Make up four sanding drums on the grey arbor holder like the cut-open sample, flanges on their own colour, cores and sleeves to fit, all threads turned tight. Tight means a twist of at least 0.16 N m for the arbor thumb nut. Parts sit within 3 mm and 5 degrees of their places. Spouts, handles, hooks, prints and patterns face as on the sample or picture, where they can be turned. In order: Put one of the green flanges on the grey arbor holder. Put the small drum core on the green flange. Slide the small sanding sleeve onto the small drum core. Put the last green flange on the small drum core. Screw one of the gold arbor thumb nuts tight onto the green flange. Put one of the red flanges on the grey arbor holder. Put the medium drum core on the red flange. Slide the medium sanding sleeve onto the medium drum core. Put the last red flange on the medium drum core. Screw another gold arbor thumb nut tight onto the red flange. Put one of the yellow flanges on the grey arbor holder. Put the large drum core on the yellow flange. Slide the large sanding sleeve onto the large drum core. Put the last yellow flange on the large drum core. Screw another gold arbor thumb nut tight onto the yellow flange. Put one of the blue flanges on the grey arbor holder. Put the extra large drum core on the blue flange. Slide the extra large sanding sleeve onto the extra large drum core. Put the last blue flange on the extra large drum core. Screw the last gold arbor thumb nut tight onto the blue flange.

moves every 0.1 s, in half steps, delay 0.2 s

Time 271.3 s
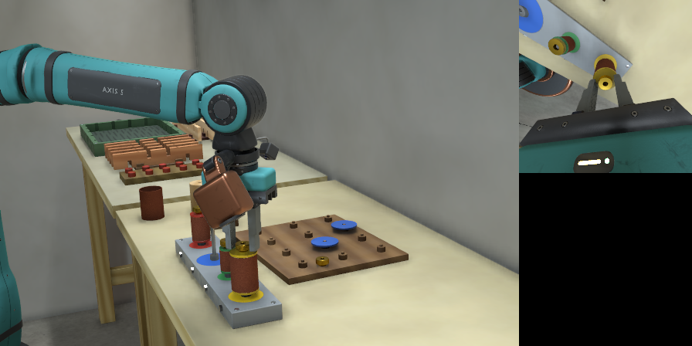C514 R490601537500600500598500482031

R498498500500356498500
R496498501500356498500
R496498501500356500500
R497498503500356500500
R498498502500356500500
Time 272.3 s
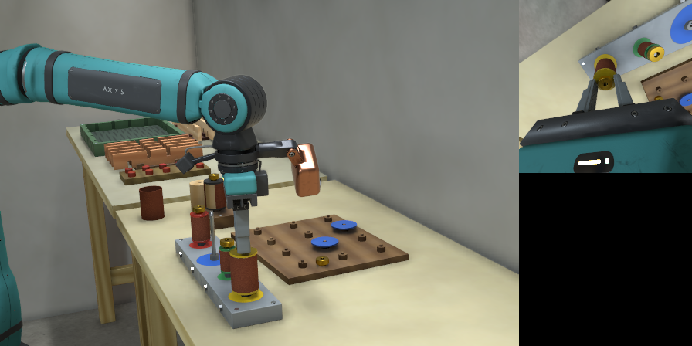C514 R490601537500600500469500595031

R498498500500356500500
R498498500500356500500
R498498500500356500500
R498498502500356500500
R498498502500372500469
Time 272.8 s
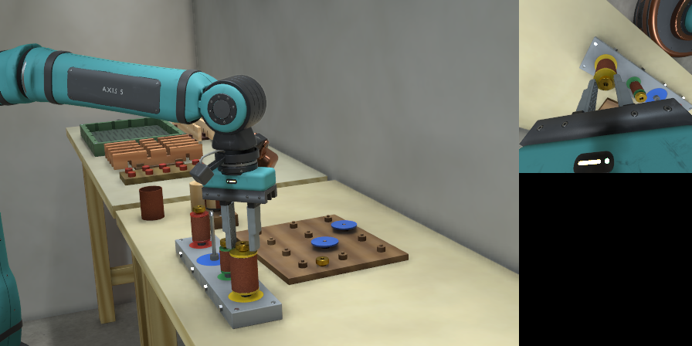C514 R490601537501600500402501522031

R498498500500446500500
R498496500500532502500
R498498500500598502500
R498498500500628500500
R498498500500636500500
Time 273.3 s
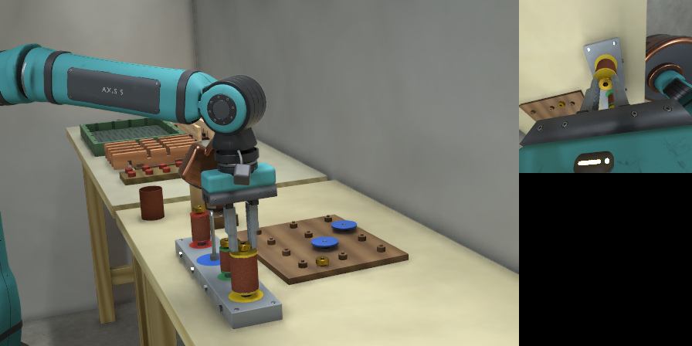C514 R490601537501600500403501476022

R498498500500638500500
R498498500500636500500
R498498500500636500500
R498498500500636500500
R498498500500636500500
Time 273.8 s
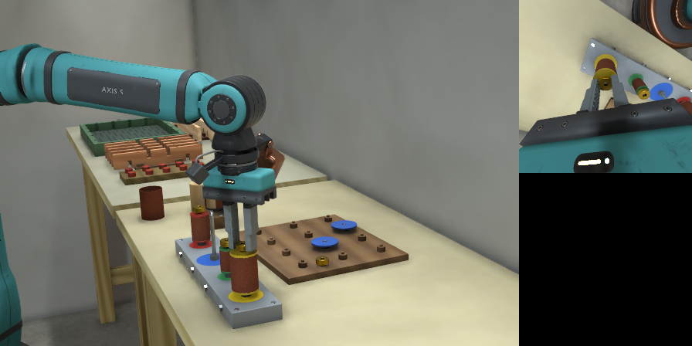C514 R490601537501600500425501567022

R498498500502636500500
R498498500502636500500
R498498500502636500500
R498498500502636500500
R498498500502636500500
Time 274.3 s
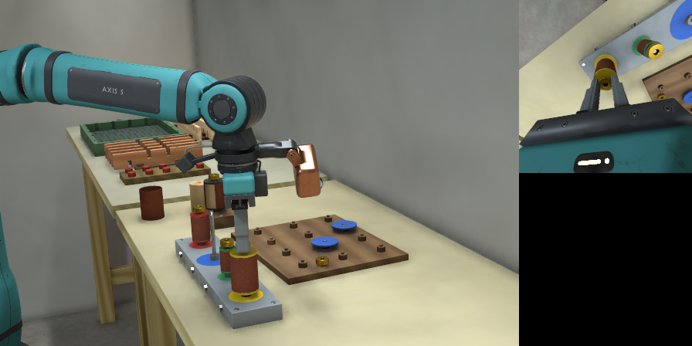C514 R490601537500600499514501599022

R498498500502636500500
R498498500502638498500
R498498500502638498500
R498498500502636498500
R498498500502636498500
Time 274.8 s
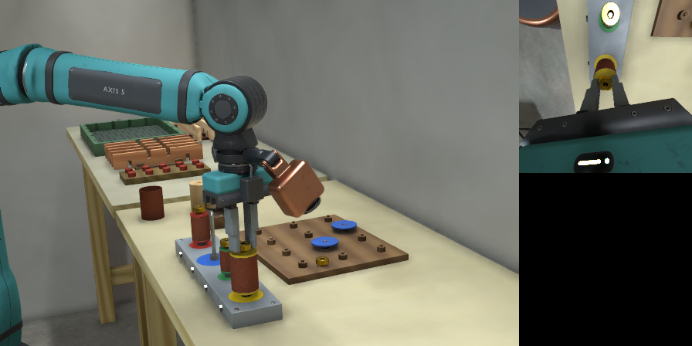C514 R490601538500600499590501544022

R498496500502636498500
R498496498500636498500
R498496498500636498500
R498496498500636498500
R498496500500638498500
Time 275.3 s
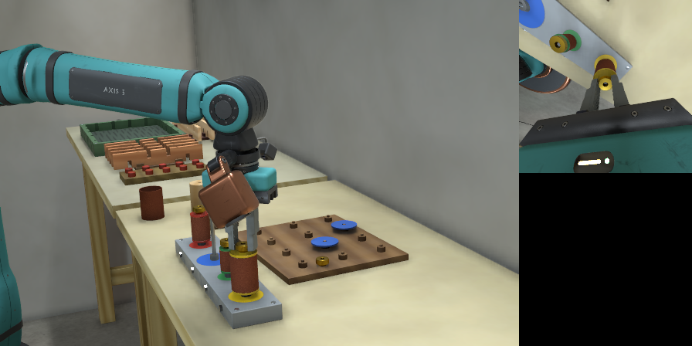C514 R490601538500600500587501450022

R498496500500636500500
R498496500500620500500
R498496500500596500500
R498496500500564500500
hold
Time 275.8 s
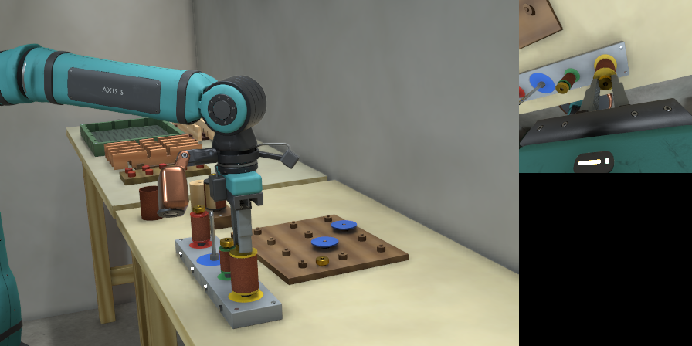C514 R490601537500600500515500401023

hold
hold
hold
R498498500500504500515
hold
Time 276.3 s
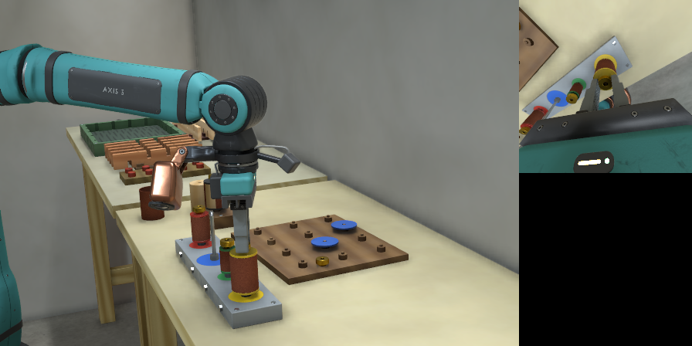C514 R490601537500600500496500400022

hold
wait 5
R497496503
hold
hold
hold
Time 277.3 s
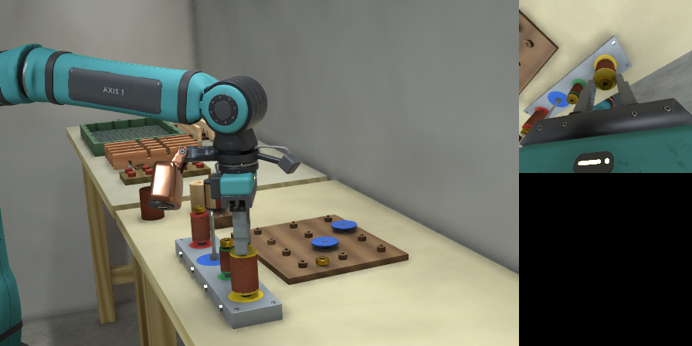C514 R490601537500600500494500400037

R498482502500492502500
R502466510501484504500
R513456534500472508500
R530460561499462513530
R546478590497456515500
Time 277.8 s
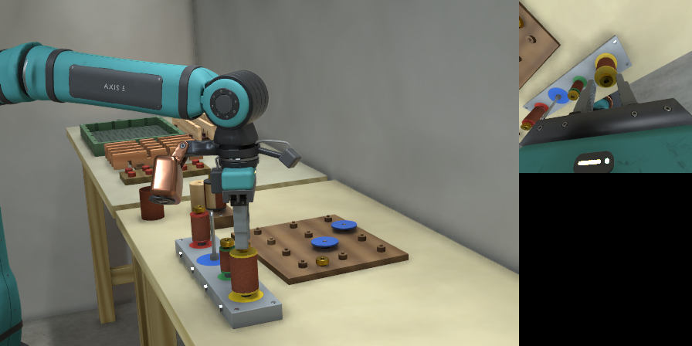C514 R490597539498600500502500400037

R558498608497454515500
R562516617497452515500
R563528619495452515500
R563536619495452515500
R565540619493454514500
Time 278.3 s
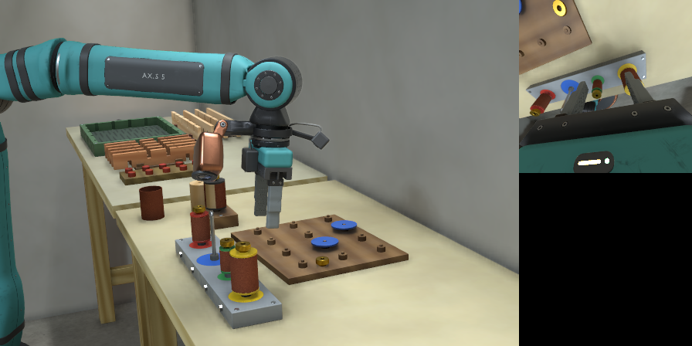C514 R502597560487599495534499406067

R564544617493454514500
R564546615493452514500
R563548613492452512500
R563548611490452512500
R557550602490454510500
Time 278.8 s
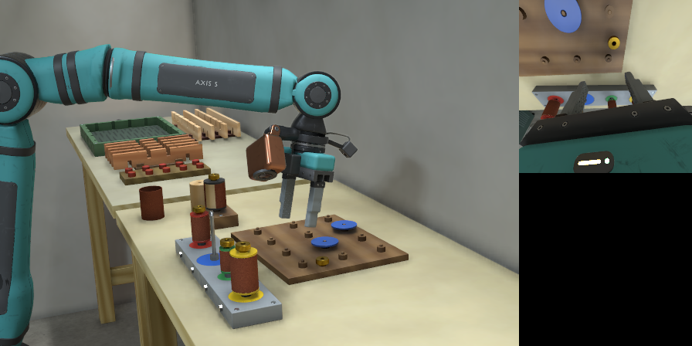C514 R516606584480597484564500423067

R550550587490456508500
R536544564491464506500
R523534540493472506500
R512520520
hold
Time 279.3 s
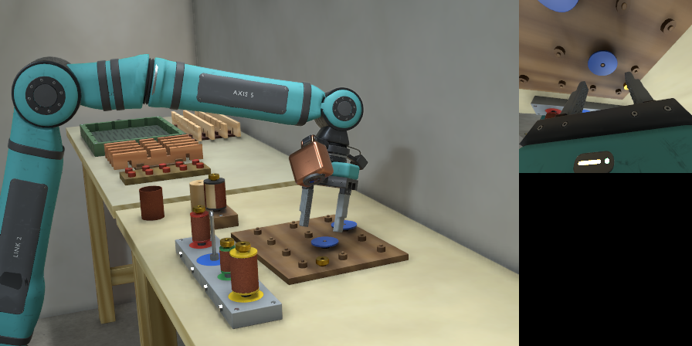C514 R526616601481594471583500445067

R500502502
hold
hold
hold
hold
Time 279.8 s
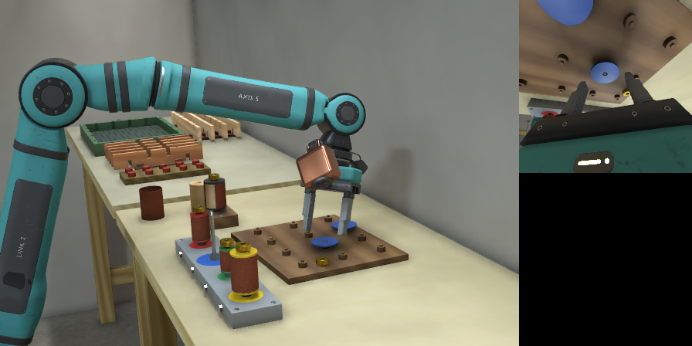C514 R526618602481593470585500447067

R500498498
hold
hold
R498496498
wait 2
R498510498
R498520498
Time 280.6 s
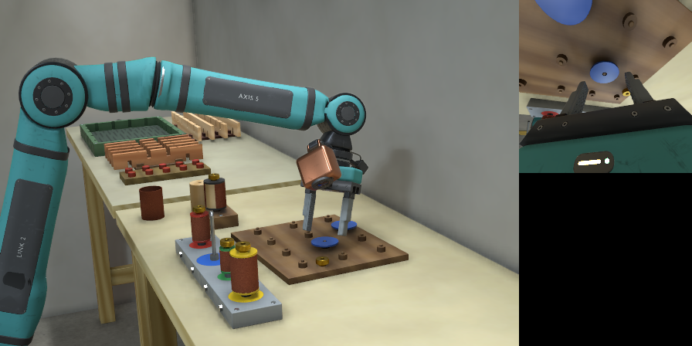C514 R526618601481593470585500447067

R498528498
R498526500
R498518500
hold
hold
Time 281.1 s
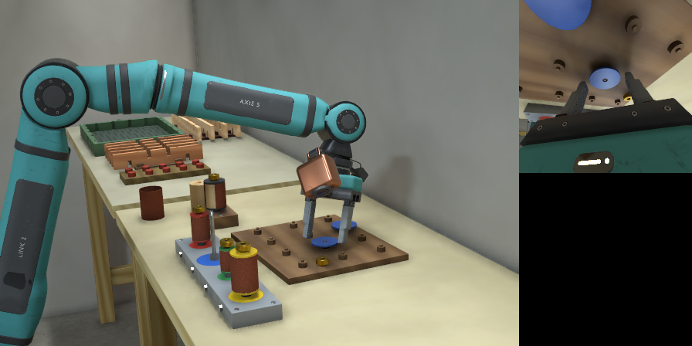C514 R526622601481593470585500447067

R498498498500500500460
R498498498500500500460
R498498500500500500460
R498496500500500498490
R498496500500500498490
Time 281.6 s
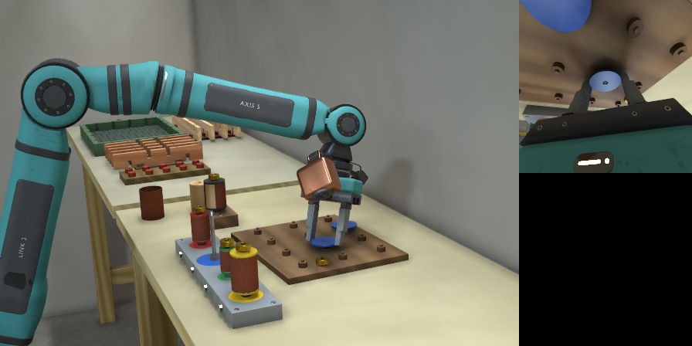C514 R526623601481593470585500447053

R498496500500500500490
hold
hold
hold
R498498498
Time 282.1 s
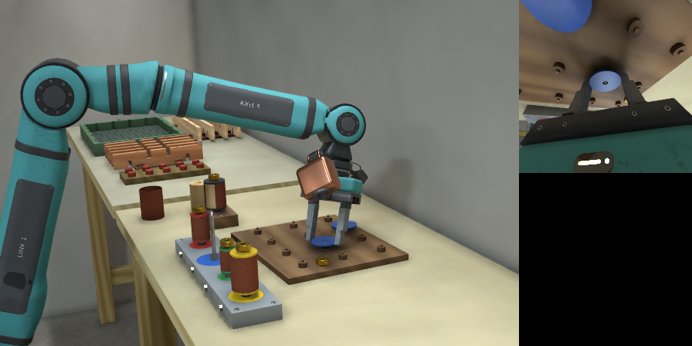C514 R526623601481593470585500447053

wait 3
R498482498500494500500
R491466496500488500500
R466444487500480498500
R440430476500474498500
R413422468500470498500
R400420462500468500500
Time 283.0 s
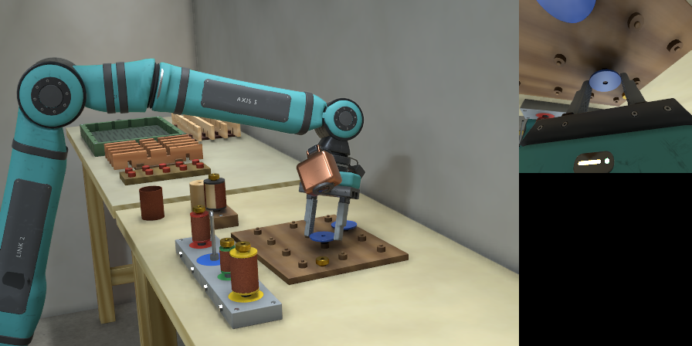C514 R524618600483593468589500453053

R393424460500466500500
R389426459500464500500
R386428457500464500500
R384430456498464500500
R384436456498464500500
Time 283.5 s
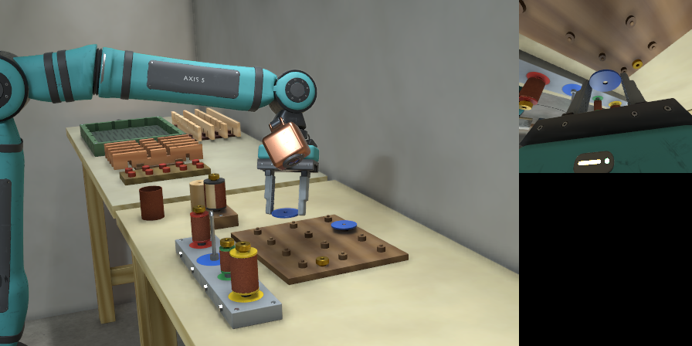C514 R503602592492594466597500476053

R382446456500464500500
R391470460500468500500
R405494465500472500500
R435516475498478500500
R462524486498484500500
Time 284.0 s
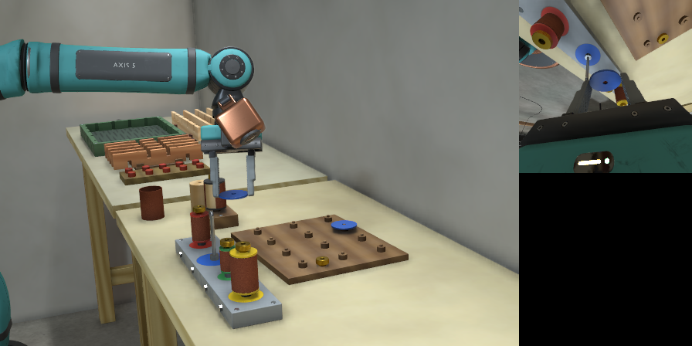C514 R480592583501593464600499501053

R484520493500490500500
hold
R498502500
hold
hold
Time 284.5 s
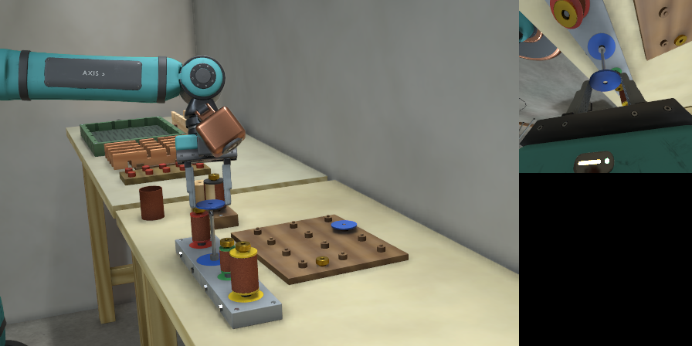C514 R474595581504593464599500511053

hold
R498506500
R498512502
R498522502
R498530500
R498550500
R498572500
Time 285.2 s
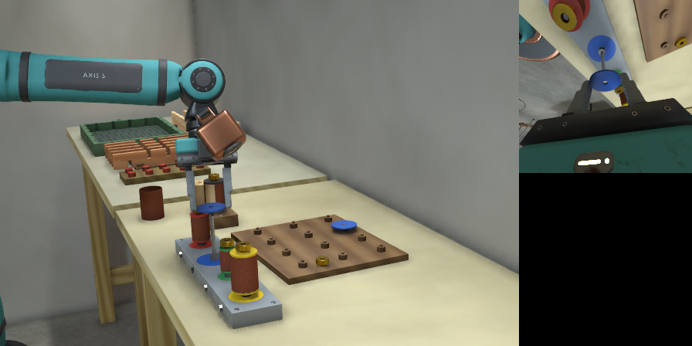C514 R474598581504593464599500511053

R498588500
R498592500
R498576500
R498556500
R498530500
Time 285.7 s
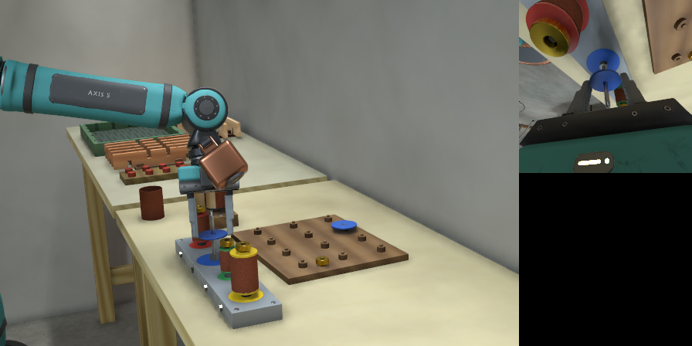C514 R474614581504593464599500510053

hold
hold
hold
R498500500500500500514
hold
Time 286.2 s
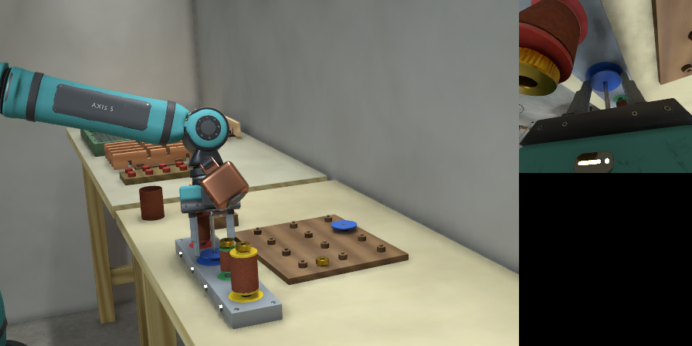C514 R474619581504593464599500511053

hold
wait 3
R498488498
R498476498
R498456500
R498440502500500500497
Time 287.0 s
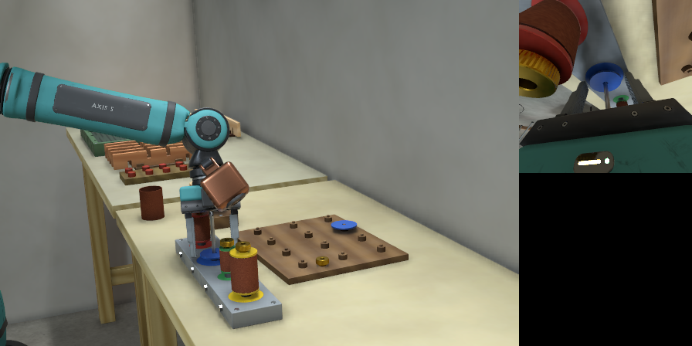C514 R474619581504593464599500511067

R496424511
R494414522
R491416543
R489424562500496500500
R487440581504486501500
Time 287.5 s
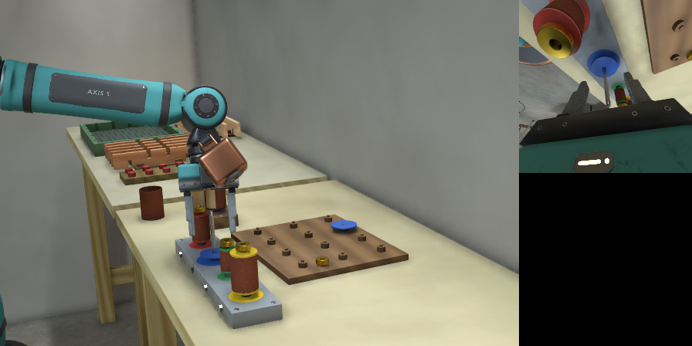C514 R473605583504593464599500511064

R487452591509472502500
R486464597511462504500
R485474601513458503500
R486482603513456503500
R484486606513456505500
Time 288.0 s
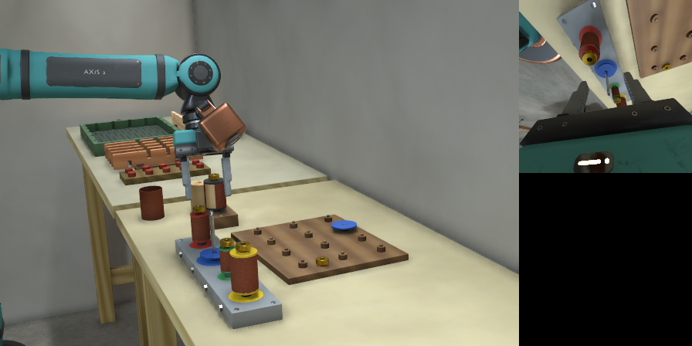C514 R471594600508595469597500526064

R484492606513456505500
R484496606514456507500
R484498606512456508500
R482500606512456508500
R483502608512456508500
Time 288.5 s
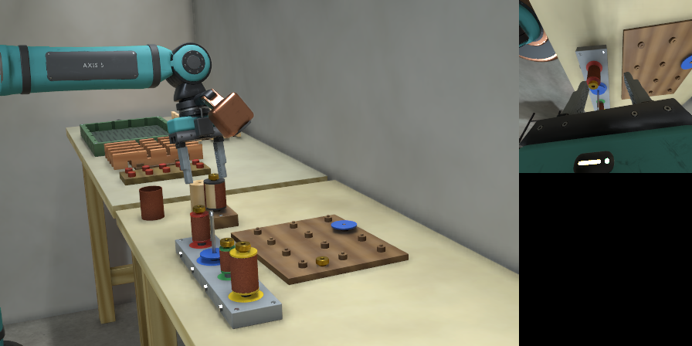C514 R468592622512597480584500554064

R482504606512456508500
R482506606510456510500
R482508604510456510500
R482510606508456510500
R482510604508456510500
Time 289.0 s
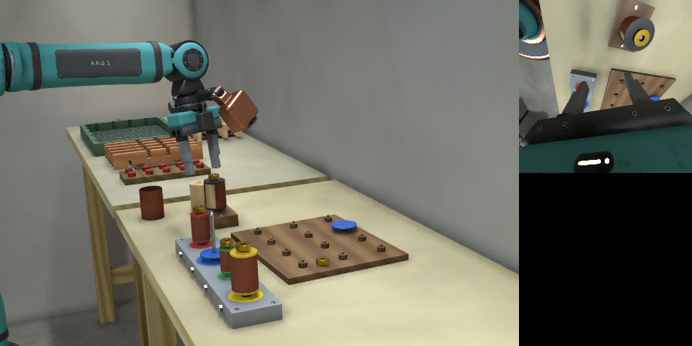C514 R465593644511599490563501577064

R480512605508456510500
R480516605507456513500
R481518602507456513500
R481524600505458513500
R483528594504470509500
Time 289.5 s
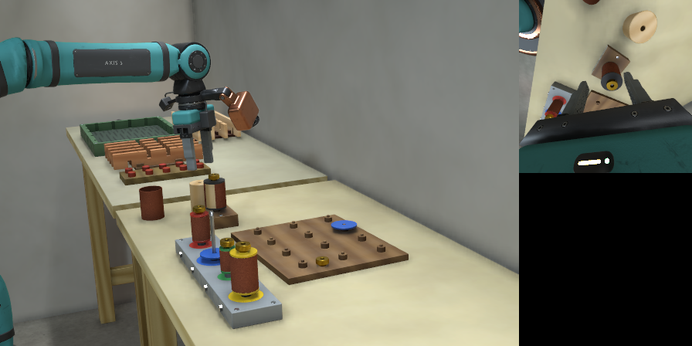C514 R461595666505600497536501593064

R484534587
R488536568
R491540551
R492534530
R495528515
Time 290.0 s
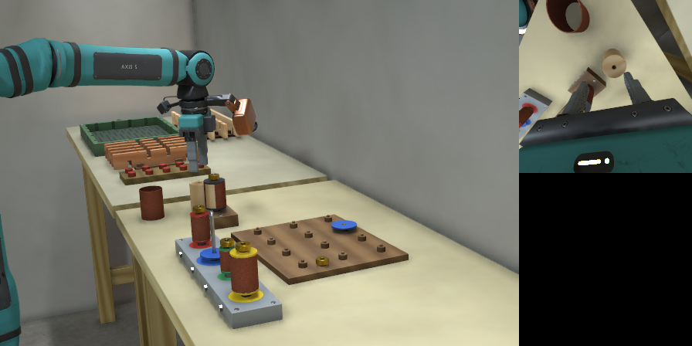C514 R458602684500600499520501598064

R497516505
hold
hold
hold
hold
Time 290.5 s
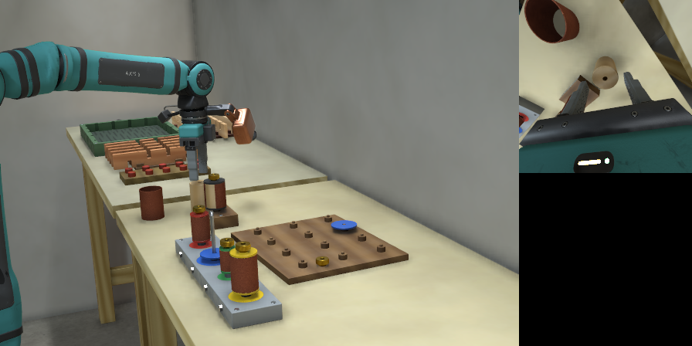C514 R457607687500600500521500598064

hold
hold
R499496496
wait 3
R499506496
R499518496
R499534496
R499544496
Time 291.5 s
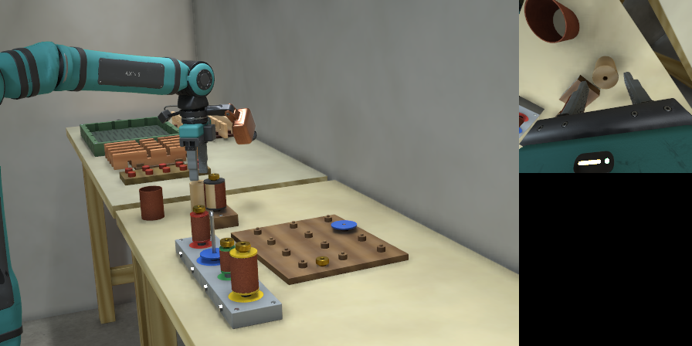C514 R457608687500600500521500598064

R500540498
R500530498
hold
R500506498
hold
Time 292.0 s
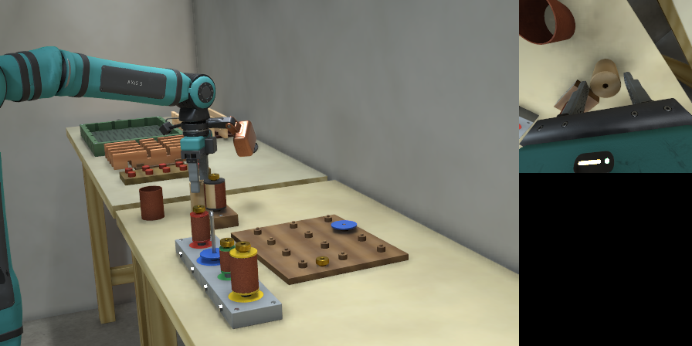C514 R458615686500600500521500598064

R500498498500500500460
R497498497500500500460
R497498497500500500460
R498498498502500500490
R498498498500500500490
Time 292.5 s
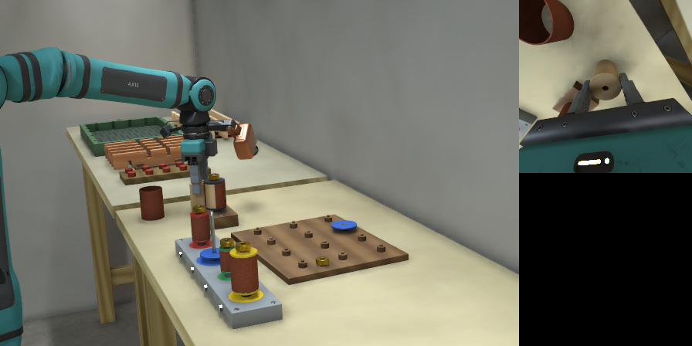C514 R458616686500600500521500598049

R500498498500500500490
hold
hold
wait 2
R498482498500498500500
R497462497500496500500
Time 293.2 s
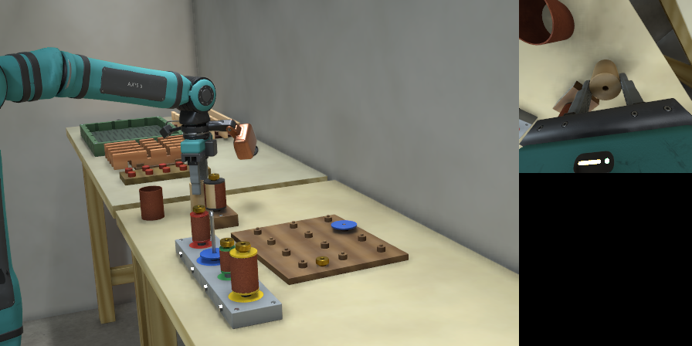C514 R458616686500600500521500598049

R498428492502492500500
R501402484502490500500
R503382469500488500500
R506378452500488500500
R509384428500488500500
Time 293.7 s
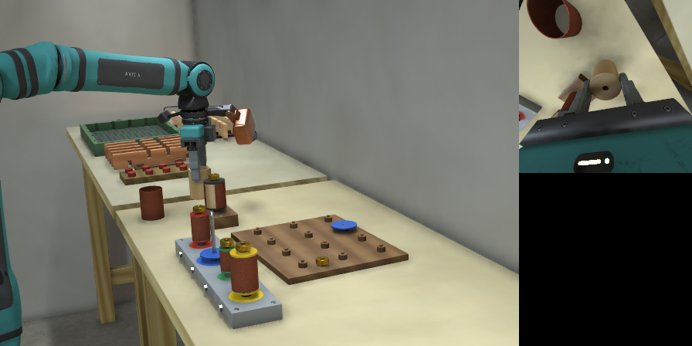C514 R458602684500600500515500599049

R511396410500488500500
R513414391500488498500
R515432380498488498500
R517448371500488498500
R518462365498488500500
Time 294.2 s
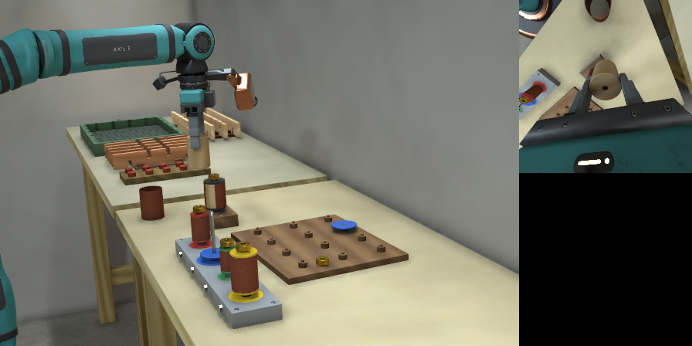C514 R461582666500600500507500600049

R519474363500488500500
R519484361498486500500
R519492361498486498500
R519500361498488498500
R519502361498488498500
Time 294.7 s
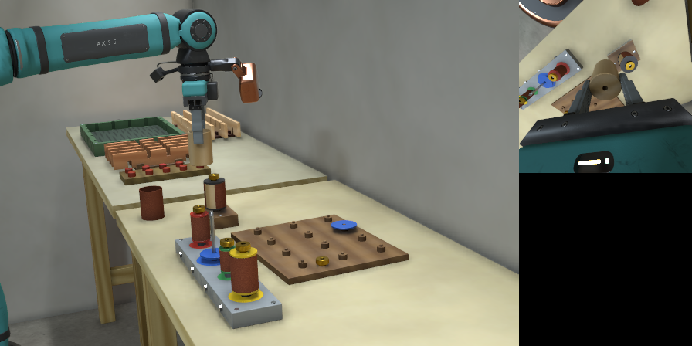C514 R465577639500600501497499600049

R521504360500488500500
R521506360498486500500
R519508359498488500500
R519510359498488498500
R519510363498488498500
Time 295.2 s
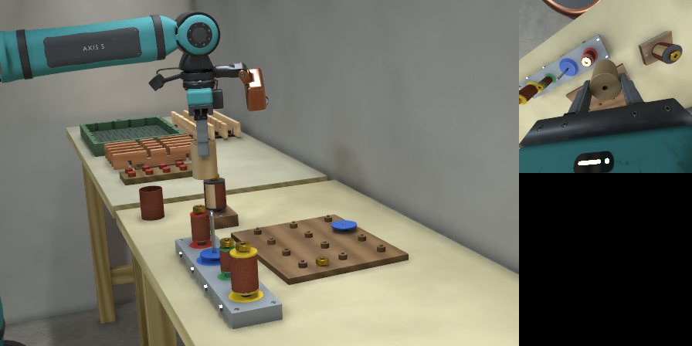C514 R470578610500600501488499599049

R518514373498488498500
R517518388498488500500
R512520415
R508520441498494500500
R503514469
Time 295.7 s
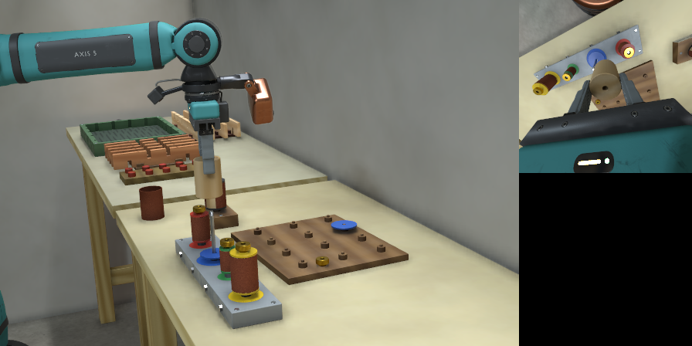C514 R473581585500600501480499598049

hold
R499502496
hold
hold
hold
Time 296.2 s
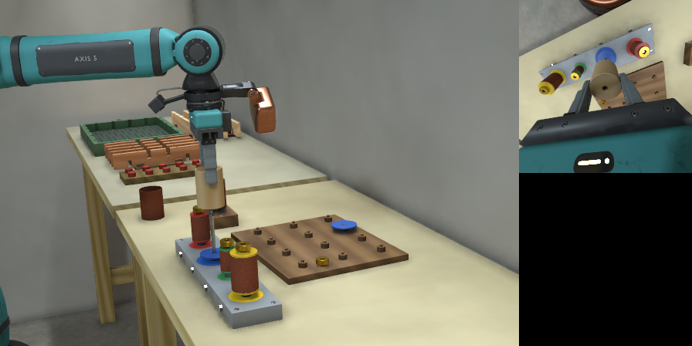C514 R474583581500600500479500598049

hold
hold
R498498502
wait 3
R496504501
R496512499
R496520499
R496528499
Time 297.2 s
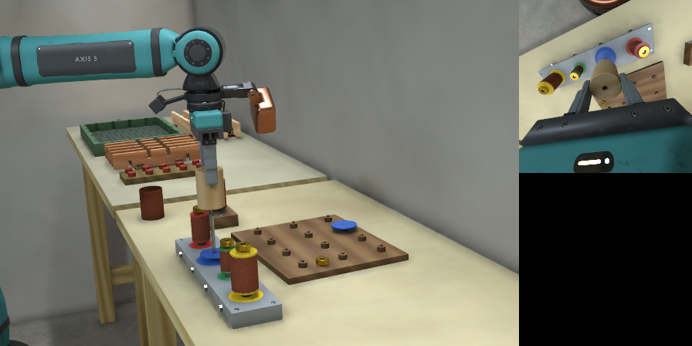C514 R474584582500600500479500598049

R496548501
R498568500
R498584500
R498588500
R498572500
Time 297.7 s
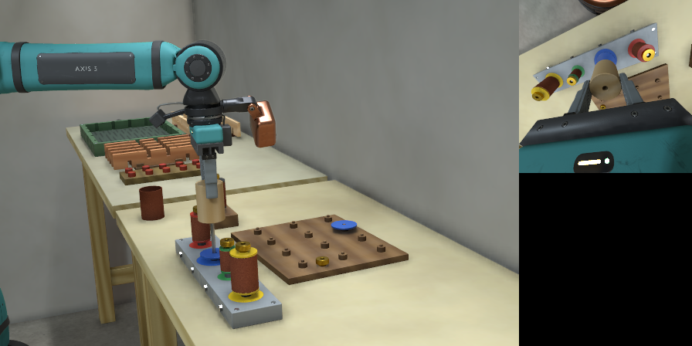C514 R474593582500600500479500598049

R498552500
R498528500
hold
hold
hold
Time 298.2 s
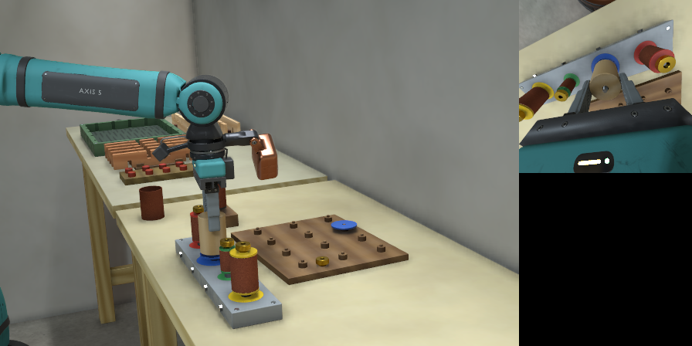C514 R474606582500600500479500598049

R498500498500500500515
hold
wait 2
R498500500
hold
hold
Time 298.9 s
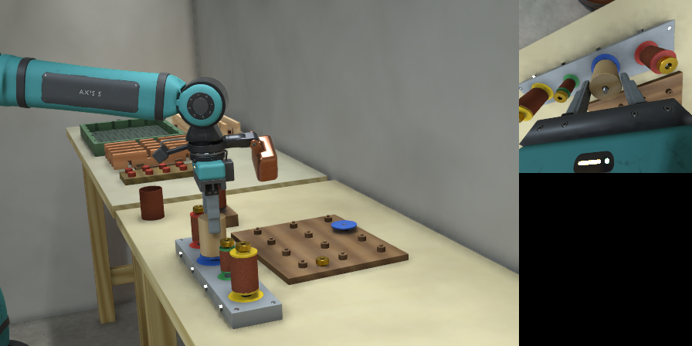C514 R474606581500600500479500598064

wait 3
R498480500
R498460500500498500500
R497436503
R492426512502496500503
R479438543500496500500
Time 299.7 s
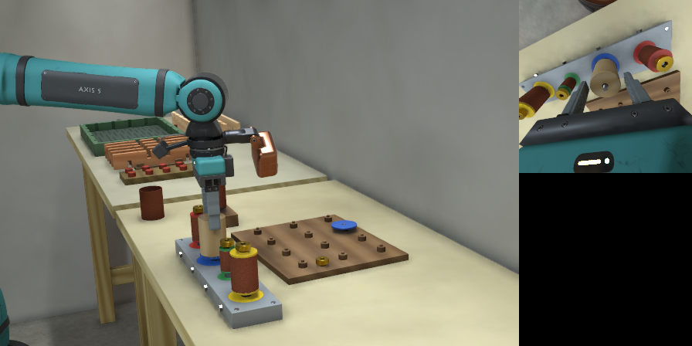C514 R474601582500600500478500598064

R463458576500496500500
R450480607500496500500
R440492621500496500500
R436500630502494500500
R437504632
